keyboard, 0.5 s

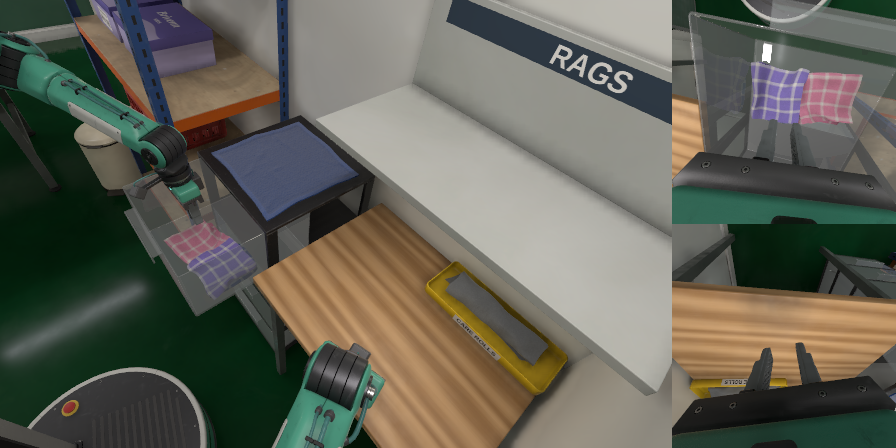R 97 661 214, 24 91 35, -83 0 56, 32. L -295 690 590, 13 99 -7, -64 14 76, 19. Base. Camera 1575, 7 76 65, 100 -9 0

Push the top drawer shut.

L> a65 r20 s24 i7 l3 x9
